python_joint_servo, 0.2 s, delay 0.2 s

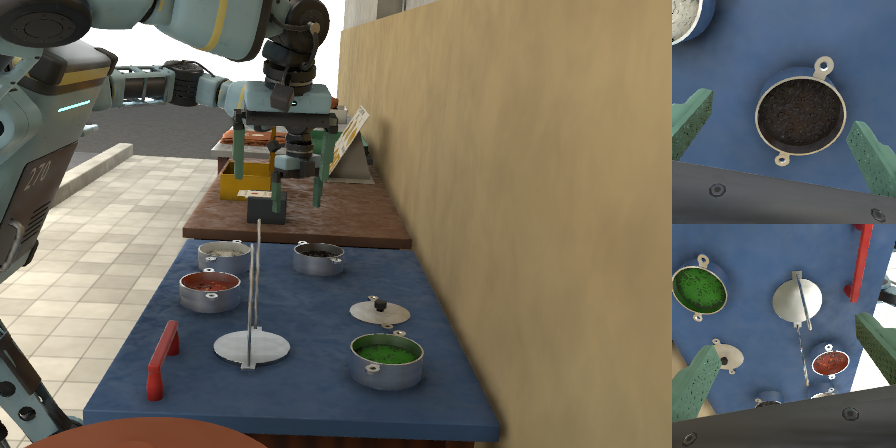R joints -24 139 54 91 132 -79 -62, 513 -236 361, -3 23 -97, -99 -15 0, 110. L joints 120 59 -108 81 95 -78 -32, 544 441 153, 1 0 -100, 80 60 1, 110. Torso joints 434. Base. Camera 527 -1202 540, 7 97 -25, 100 -5 6
right.servo_j([-0.416, 2.419, 0.939, 1.591, 2.308, -1.371, -1.084])
right.gripper.move(0.110)
left.servo_j([2.093, 1.029, -1.881, 1.422, 1.654, -1.363, -0.556])
left.gripper.move(0.110)
torso.move(0.434)
base.move(0.000, 0.000, 0.000)

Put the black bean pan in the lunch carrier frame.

right.servo_j([-0.418, 2.419, 0.939, 1.590, 2.308, -1.370, -1.084])
left.servo_j([2.076, 1.017, -1.881, 1.419, 1.650, -1.348, -0.554])
left.gripper.move(0.070)
